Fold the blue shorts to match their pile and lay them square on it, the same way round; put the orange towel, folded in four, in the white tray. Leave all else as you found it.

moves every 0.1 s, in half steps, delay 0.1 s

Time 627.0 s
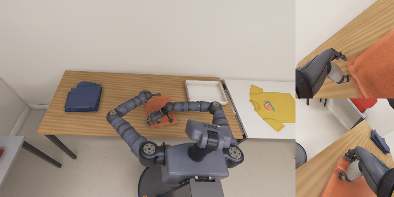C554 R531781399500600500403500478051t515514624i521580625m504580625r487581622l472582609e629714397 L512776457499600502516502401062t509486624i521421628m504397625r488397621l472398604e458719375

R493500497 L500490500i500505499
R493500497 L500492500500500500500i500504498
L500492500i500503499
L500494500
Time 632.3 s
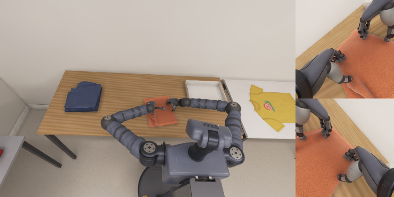C554 R567780438490599496449499586061t515509624i521585625m504585625r487585622l472587609e656706391 L529780430511599501491502400061t515491625i521415626m504415625r488414622l472413609e451722366

R500520500 L502520500
R500518500 L500518500
R498516500 L500514500
L500508500
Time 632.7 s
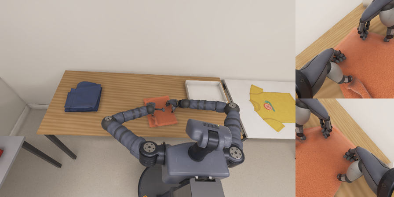C554 R567784438490599496449499586061t515509624i521585625m504585625r487585622l472587609e655709392 L529784430511599501491502400061t515491625i521415626m504415625r488414622l472413609e451724366

R500508498
Lm499500500
Rm500501501
Rt500504501i500497501m500498501r500498500l500498500 Lt501498500i500502500m499502500r500502500l500502500
Rt500506500i500495500m500495500r500495500l500495500 Lt501496500i500504500m500505500r500505500l500505500
R500508500 Li500504500
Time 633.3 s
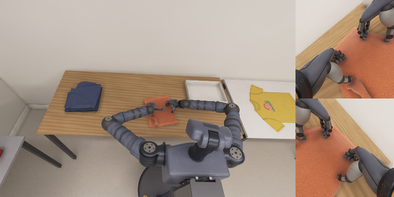C554 R567784438490599497449498586061t515509624i521585625m504584625r487585622l472587609e655709392 L529784430511599501491502400061t514492625i521415626m504415625r488414622l472413609e451724366

Rt500504500i500495500m500495500r500495500l500496500 Lt500495500i500505500m500505500r500505500l500504500
Rt500505500i500495500m500495500r500495500l500496500 Li500505500m500505500r500505500l500504500
Ri500495500r500495500l500495500 Lt500495500i500505500m500505500r500505500l500504500
Ri500495500m500496500r500495500l500496500 Lt500495500i500505500m500505500r500505500l500504500
